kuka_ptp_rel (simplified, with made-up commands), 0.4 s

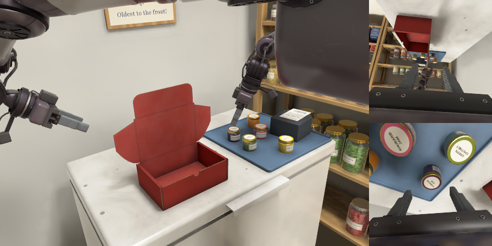R joints 82 44 -117 81 -36 -2 92, 575 -226 949, 28 20 -94, -59 81 0, 78. L joints 85 48 -113 43 -71 70 -2, 550 341 1096, -1 -81 -59, 100 0 -1, 50. Torso joints 915. Base. Camera -151 459 1363, 78 -48 -40, -55 -84 -6

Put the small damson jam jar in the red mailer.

R: PTP_REL {A1 -1.61, A2 -0.87, A3 0.05, A4 -1.23, A5 1.15, A6 -0.32, A7 -0.33}
